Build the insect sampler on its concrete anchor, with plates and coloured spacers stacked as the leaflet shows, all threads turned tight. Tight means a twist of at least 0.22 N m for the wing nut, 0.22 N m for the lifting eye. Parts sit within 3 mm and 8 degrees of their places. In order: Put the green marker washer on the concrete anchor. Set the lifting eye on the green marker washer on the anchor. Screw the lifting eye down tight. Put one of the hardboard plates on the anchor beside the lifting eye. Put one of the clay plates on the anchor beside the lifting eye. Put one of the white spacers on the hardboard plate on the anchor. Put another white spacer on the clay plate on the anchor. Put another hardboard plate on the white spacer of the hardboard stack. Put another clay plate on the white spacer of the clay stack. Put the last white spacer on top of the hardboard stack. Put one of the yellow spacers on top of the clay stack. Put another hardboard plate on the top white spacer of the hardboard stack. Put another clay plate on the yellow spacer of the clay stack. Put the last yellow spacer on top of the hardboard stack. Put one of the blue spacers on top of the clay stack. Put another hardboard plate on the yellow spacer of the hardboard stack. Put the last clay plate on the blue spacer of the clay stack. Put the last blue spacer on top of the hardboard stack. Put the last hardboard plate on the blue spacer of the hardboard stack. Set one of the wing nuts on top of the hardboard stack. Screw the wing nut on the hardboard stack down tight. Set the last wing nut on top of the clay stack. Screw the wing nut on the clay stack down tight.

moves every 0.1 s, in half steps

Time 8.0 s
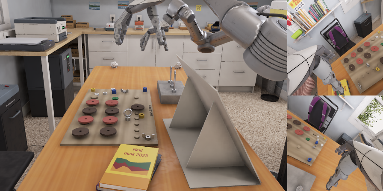C520 R515562595500600500400500505104t509490633i525612635m507613635r489613631e594560645 L499530449500600500600500495104t509510633i525388635m506387635r489387631e570524385

R503498500 L503498500
R503492500 L503492500
R501478499e497482497 L503478500e497484503
R501462499e499464499 L503462500e499466501
R503452500e499454499 L503452500e499454501
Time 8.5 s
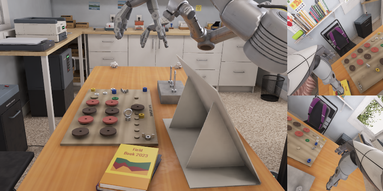C520 R515556595500600500400500505104t509490633i525612635m507613635r489613631e594556645 L499525449500600500600500495104t509510633i525388635m506387635r489387631e570520385

R503454500e499456499 L503454500e497458503
R501460501e499460499 L501460499e497462503
R500476500e500476497 L501476499e497478500
hold
hold
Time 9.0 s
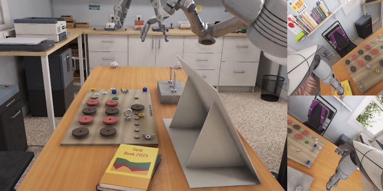C520 R515550595500600500400500505104t509490633i525612635m507613635r489613631e595548645 L499518449500600500600500495104t509510633i525388635m506387635r489387631e570512385

hold
hold
hold
B500504504
B501515514
B502529528
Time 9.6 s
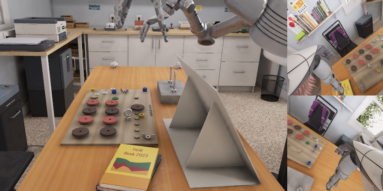C520 R514550592500600499400500503104t509490633i525612635m507613635r489613631e592548642 L500518445500600499600500497104t509510633i525388635m506387635r489387631e572512381

B503543542
B502553552
B502560558
R506496500 B502562560
B502560559
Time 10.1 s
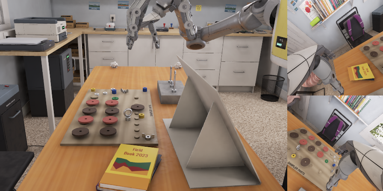C520 R500550534500600500401500485104t509490633i525612635m507613635r489613631e568548599 L513519387500600500599500515104t509510633i525388635m506387635r489387631e596512339

B502554554
B502545544
B502532532
B501517518
hold
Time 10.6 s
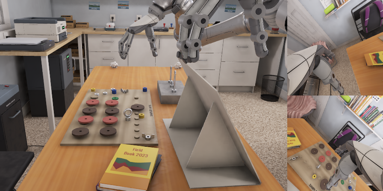C520 R498549491500600501404500471104t509490633i525612635m507613635r489613631e556548565 L531519347500600501596500529104t509510633i525388635m506387635r489387631e619512312

hold
hold
hold
hold
hold
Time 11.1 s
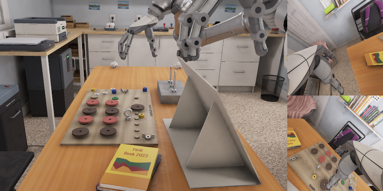C520 R497550492500600500404500471104t509490633i525612635m507613635r489613631e555548565 L531518348500600500596500529104t509510633i525388635m506387635r489387631e619512312

hold
R503498500
R512490489500494500500e494482505
R525478474500486500500e490464512
R541462459500476500500e482462501
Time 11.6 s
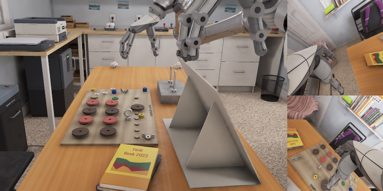C520 R498549490500600500405500468104t509490633i525612635m506613635r489613631e554544567 L531518348500600500596500529104t509510633i525388635m506387635r489387631e619512312

R556452443500468500500
R564444433500464500500e467460479
R568442429499462499500e465442483
R568440429499460499500
R569440428499460499500
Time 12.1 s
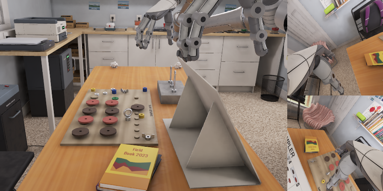C520 R515535473500600501421500439104t509490633i525612635m506613635r489613631e546533562 L531518348500600500596500529104t509510633i525388635m506387635r489387631e619512312

R569440428499460499500
R569440428499460499500
R565444432499462499500e465452453
R558450439499466499500e472444463
R544460456499474499500e480458469
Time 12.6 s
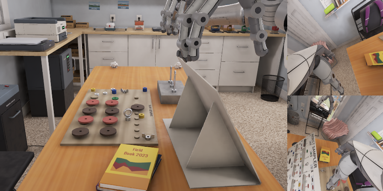C520 R531521455499600501445501416104t509490633i525612635m506613635r489613631e537520548 L531518348500600500596500529104t509510633i525388635m506387635r489387631e619512312

R531472472497482497500
R515486486
hold
hold
R503498503499500501500
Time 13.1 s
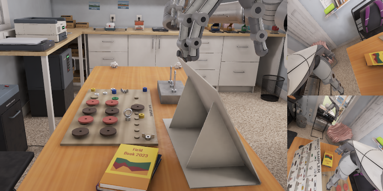C520 R535517451501600500452500412104t509490633i525612635m506613635r489613631e535517545 L531518348500600500596500529104t509510633i525388635m506387635r489387631e619512312

hold
hold
hold
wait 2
R504498502
hold
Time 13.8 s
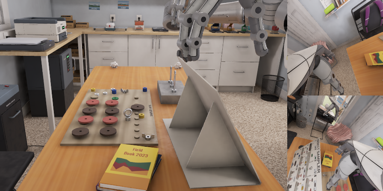C520 R535517451500600500452500412104t509490633i525612635m506613635r489613631e535517545 L531518348500600500596500529104t509510633i525388635m506387635r489387631e619512312

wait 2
Rm500499500
Ri497500500m499484499r500491501
Ri494500500m498457486r499460495
Ri493500499m500442461r500434467
Ri495500499m501454450r500444446
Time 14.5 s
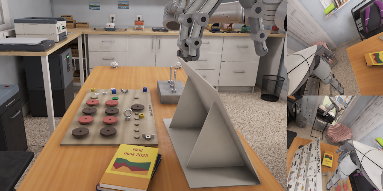C520 R535517451500600500452500412079t509490633i518612634m505558609r487556613e535517545 L531518348500600500596500529104t509510633i525388635m506387635r489387631e619512312

Rm502479462r502473452
Rr501496473
Ri499500500m500499494r501500490
Rr500500495
Rr500500498
hold
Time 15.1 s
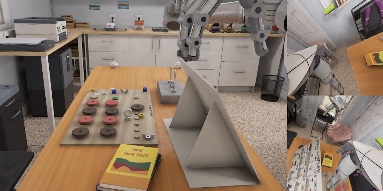C520 R535517451500600500452500412073t509490633i516612634m506547580r489543572e535517545 L531518348500600500596500529104t509510633i525388635m506387635r489387631e619512312

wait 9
R492504512t501504501i500492502
R482512528t501508501i500489502
R467522547t502510501i500487501
R456528562t502510500i500489499
R450536573t502509500i500490496
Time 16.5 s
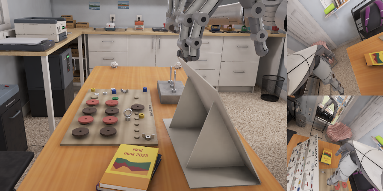C520 R529522459500600500452500412055t510501634i516597635m506547580r489543572e540522554 L531518348500600500596500529104t509510633i525388635m506387635r489387631e619512312

R446538577t502509497i500490493
R444540578t502510494i500491491
R443540580t502510491i500491492e545530554
R443540580t502510491i500496495
R443538577t502509494i500496498
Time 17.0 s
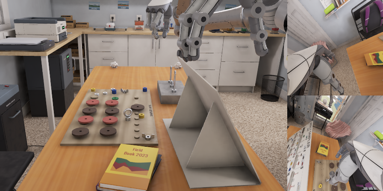C520 R514532479500600499453500412031t514517625i516582624m506547580r489543572e552529571 L531518348500600500596500529104t509510633i525388635m506387635r489387631e619513312

R443538577t500502497i500497499
R444538578501500501500
R444540578t500499500
R443540577t500502500
R443540577t500500501
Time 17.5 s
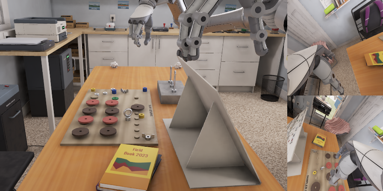C520 R498543499500600499453500412027t515520623i517579623m506547580r489543572e561532580 L531518348500600500596500529104t509510633i525388635m506387635r489387631e619513312

R443538577t500503500i501495499m500500499r500500499
R444538578501500501500t500500499i500500501m501500500
R446538577t500500499i500500501
R445538576t500502500i499502501m500500501
R445538576i500501500r500500501
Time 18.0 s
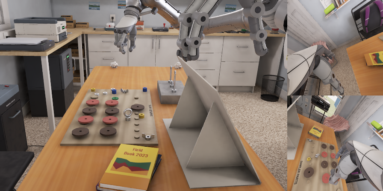C520 R483554520500600499453499412025t515521622i517578624m507547580r489543571e564534582 L531518348500600500596500529104t509510633i525388635m506387635r489387631e619513312

R448534570
R455530560
R469520543
R481512526
R492504512
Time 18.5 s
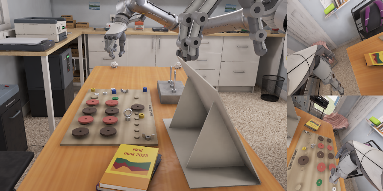C520 R472561534500600499453499412023t515523623i517579624m507547581r489543572e562534580 L531518348500600500596500529104t509510633i525388635m506387635r489387631e619512312

hold
hold
hold
R503498497500498500500
hold
R501498499500500500500
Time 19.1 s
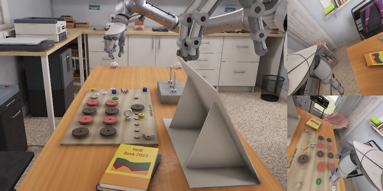C520 R471561534500600500454500411023t515523623i517579624m507547581r489543572e561534580 L531518348500600500596500529104t509510633i525388635m506387635r489387631e619512312

R503496500
hold
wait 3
R503498497
hold
hold
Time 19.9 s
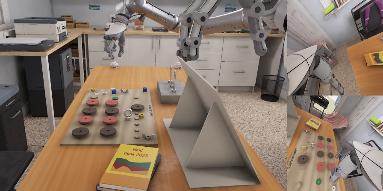C520 R471561534500600500453500412023t515523623i517579624m507547581r489543572e562534580 L531518348500600500596500529104t509510633i525388635m506387635r489387631e619512312

R501496499
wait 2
R500510506499500499500
R496524517499500496500
R490544528496500493500
R487558536495500491500
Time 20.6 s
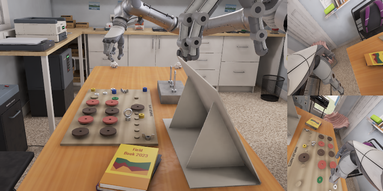C520 R470566537503600498453500412023t515523623i517579624m507547581r489543572e561536579 L531518348500600500596500529104t509510633i525388635m506387635r489387631e619512312

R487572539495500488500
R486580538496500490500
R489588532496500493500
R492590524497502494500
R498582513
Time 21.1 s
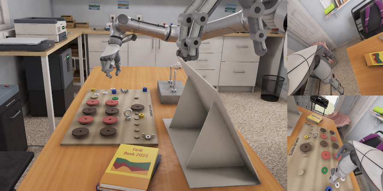C520 R467588546512599493453499412023t515523623i517579624m507547581r489543572e557541571 L531518348500600500596500529104t509510633i525388635m506387635r489387631e619512312

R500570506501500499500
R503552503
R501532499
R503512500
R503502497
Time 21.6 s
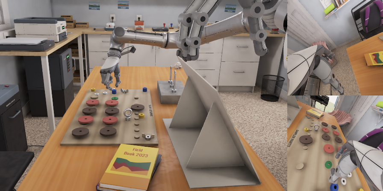C520 R466601547513599493453500412023t515523623i517579624m507547581r489543572e555546567 L531518348500600500596500529104t509510633i525388635m506387635r489387631e619512312

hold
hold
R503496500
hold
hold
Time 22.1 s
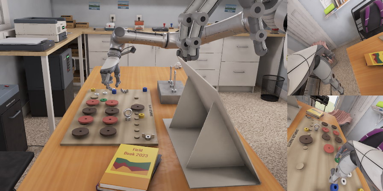C520 R466601547513599494453500412023t515523623i517579624m507547581r489543572e556546567 L531518348500600500596500529104t509510633i525388635m506387635r489387631e619512312

hold
R503482497
R503464497
R503442500
R503432500
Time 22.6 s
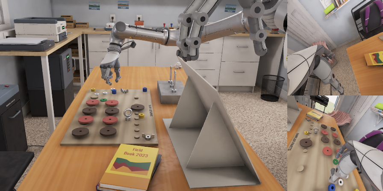C520 R466593547512599494453500412023t515523623i517579624m507547581r489543572e556544569 L531518348500600500596500529104t509510633i525388635m506387635r489387631e619512312

R503440500
R503460500
R501480499
R501492499
hold
hold
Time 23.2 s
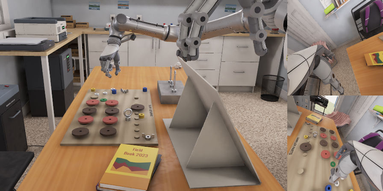C520 R466586547513599494453500412023t515523623i517579624m507547581r489543572e556540571 L531518348500600500596500529104t509510633i525388635m506387635r489387631e619512312

hold
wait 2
R500496497500506500500
R497494494500512500500
R493494493499520501500
R489496491500528503500
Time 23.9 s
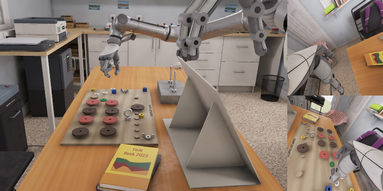C520 R465585546512599492446500416023t515523623i517579624m507547581r489543572e557541572 L531518348500600500596500529104t509510633i525388635m506387635r489387631e619512312

R486498491501532501500
R486502491500534500500
R485508489499536501500
R485518489500536503500
R485534489501536501500
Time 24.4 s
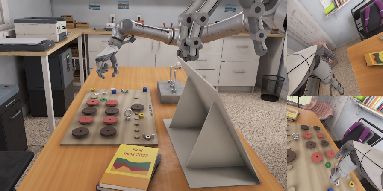C520 R461587544509599489423500436023t515523623i517579624m507547581r489543572e561545574 L531518348500600500596500529104t509510633i525388635m506387635r489387631e619512312

R485546489500536500500
R486550488500534500500
R488546490501530501500
R493534493501522501500
R496522496500514503500
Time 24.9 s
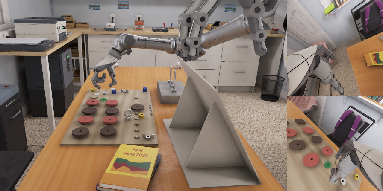C520 R457599541506599487408501460023t515523623i517579624m507547581r489543572e563553571 L531518348500600500596500529104t509510633i525388635m506387635r489387631e619512312

hold
R503502500501502501500
R503498500
hold
hold
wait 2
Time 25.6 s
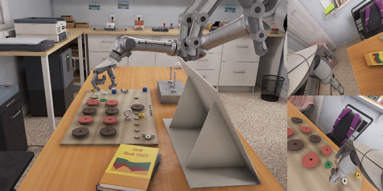C520 R456601541505599487407500463023t515523623i517579624m507547581r489543572e563554571 L531518348500600500596500529104t509510633i525388635m506387635r489387631e619512312

R500510492
R498524486
R498534483
R498536486
R500532492
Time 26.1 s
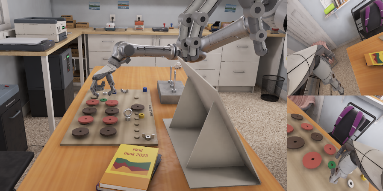C520 R455608538505599487407500463023t515523623i517579624m507547581r489543572e563557567 L531518348500600500596500529104t509510633i525388635m506387635r489387631e619512312

R500524494
R501520499
R501518499
R504510499
hold
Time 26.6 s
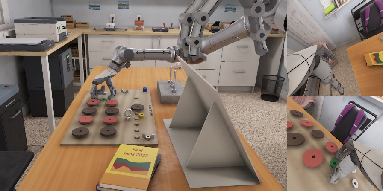C520 R455612538505599487407500463023t515523622i517579624m507547581r489543572e563559565 L531518348500600500596500529104t509510633i525388635m506387635r489387631e619512312

hold
Rt500499500
Rt500502500i500498500
R501502499t501505500i501495500
hold
Rt501505500i501495500
R504500499t501505500i500495500
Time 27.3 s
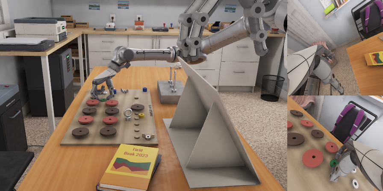C520 R455612538505599487407500463015t516528622i518573623m507547581r489543572e562559565 L531518348500600500596500529104t509510633i525388635m506387635r489387631e619513312

hold
Rt501504500i500496500
R503500500t500501500i500499500r500500499
Rt500504499i500496499m500500497r500501497
Rt500504499r500500497
Rt500505499i501495499m500500496r500500497
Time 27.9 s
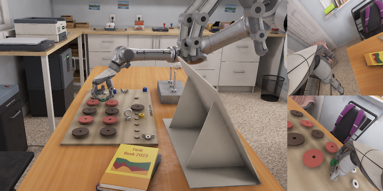C520 R455612538505599487407500463012t516531622i518571623m507547578r489544569e563559565 L531518348500600500596500529104t509510633i525388635m506387635r489387631e619512312

Rt500505499m500500497r500500497
Rt500505499m500500497r500500497
Rt500505499m500500497r500500497
Rt500505499m500500497r500501497
hold
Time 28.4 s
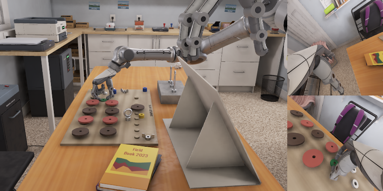C520 R455612538505599487407500463012t516531622i518571623m507547573r489544564e563559565 L531518348500600500596500529104t509510633i525388635m506387635r489387631e619512312

Rt500505499m500500497r500501498
hold
Rm500501498r500501498
hold
R503492500
R503482500
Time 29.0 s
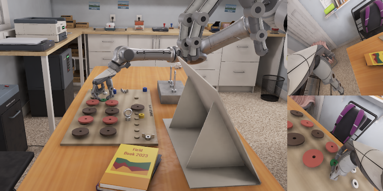C520 R455612538505599487407500463012t516531622i518570623m507548570r489546562e563559565 L531518348500600500596500529104t509510633i525388635m506387635r489387631e619512312

R503470500t500504499i500497499
R506456500500498500500t500502499i500498499m500500501r500500501
R518438505500492500500m500500502r500499502
R536426510500482500500m500500503r500499503
R557426518500472500500t500503499i500497499e525460553
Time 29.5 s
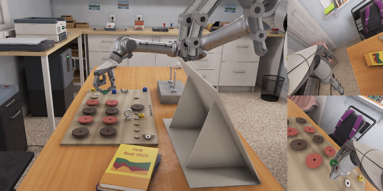C520 R459600539505599488410500457011t517531622i518570623m507548572r489545563e565555572 L531518348500600500596500529104t509510633i525388635m506387635r489387631e619512312

R570432523499466499500
R575436526499462499500t500504499i501496499
R577438524499460499500t500504499
R577436524499460499500t500505499m500500499r500501499
R577436524499462496500t500505499i500495498m500500498
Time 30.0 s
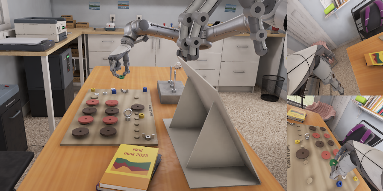C520 R477584545508599491428499430011t517532622i518570624m507548573r489545564e575544586 L531518348500600500596500529104t509510633i525388635m506387635r489387631e619512312

R577438524499462496500t500505499r500501498
R577442521499462499500t500505499m500500498
R577450521499460499500t500505499i501495498
R577456524499460496500
R577466524499462496500
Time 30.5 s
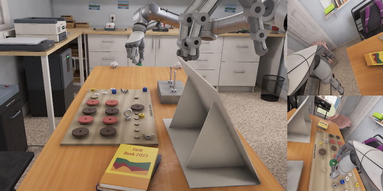C520 R497570551511599494456500410011t517532623i518570624m507548570r489546563e583535595 L531518348500600500596500529104t509510633i525388635m506387635r489387631e619512312

R578474523500462497500
R578482523500460497500
R577488524500460497500
R577494524500462497500
R578498523500462497500
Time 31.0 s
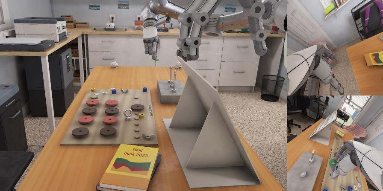C520 R516566558513599499488500401011t517532623i518570624m507548570r489546563e593531601 L531518348500600500596500529104t509510633i525388635m506387635r489387631e619512312

R578500523500462497500
R576506523500462497500
R566532518500466497500
R552560515500474497500e525506507
R531578507500484497500e518502505
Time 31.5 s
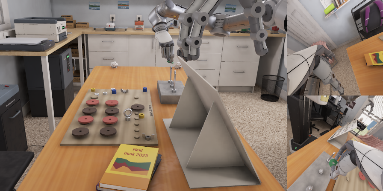C520 R533573563513599503518500402011t517532623i518570624m507548570r489546563e602532604 L531518348500600500596500529104t509510633i525388635m506387635r489387631e619512312

R513580502e503514497
R503562500e499526493
R503540500e500522494
R503518500e500510497
Rt500504499i501496499
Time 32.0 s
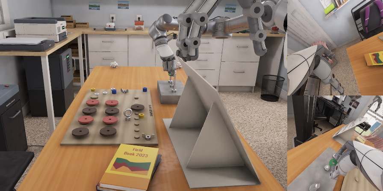C520 R535587564514599503521500402011t517532623i518570624m507548570r489546563e603535604 L531518348500600500596500529104t509510633i525388635m506387635r489387631e619512312

Rt500503499i501497499m500500501r500499501
Rt500503499i500497499m500500502r500499502
Rt500503499m500500503
Rt500503499
hold
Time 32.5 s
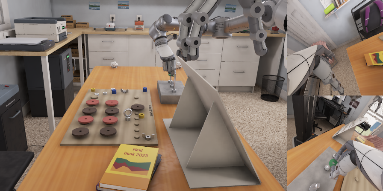C520 R535587564514599503521500402011t517532622i518570624m507548573r489545564e603535604 L531518348500600500596500529104t509510633i525388635m506387635r489387631e619512312

hold
Re496478504
Re490434512
R501496499e482404513
Re480402508
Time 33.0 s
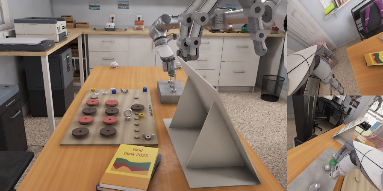C520 R535588564514599504521500402011t517532622i518570624m507548573r489545564e601524605 L531518348500600500596500529104t509510633i525388635m506387635r489387631e619513312

Rt500504499e476406500
Rt500504499i501496499e472412493
Rt500505498i501495498m500500499r500500499e475426491
Rt500505498m500500498e475438488
Rt500506498i501494498m500500497r500501498e474448486
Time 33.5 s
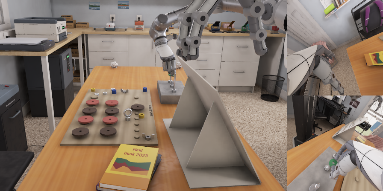C520 R535588564514599504521500402011t517532622i518570624m507548572r489545564e595502604 L531518348500600500596500529104t509510633i525388635m506387635r489387631e619512312

Rt500506499e481460488
Rt500505499i501495498e485468489
Rt500504499e482476489
Rt499503499i500496499m500500501r500499501e486480491
Rt499504499m500500502r500499502e486482491
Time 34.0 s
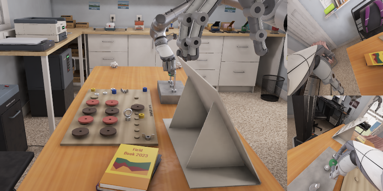C520 R534587564514599503521500402011t517532622i518570624m507548571r489545563e591493601 L531518348500600500596500529104t509510633i525388635m506387635r489387631e619512312

Rt499504499m500500503
Rt500504499e488486492
hold
Re488488492
Re486488491
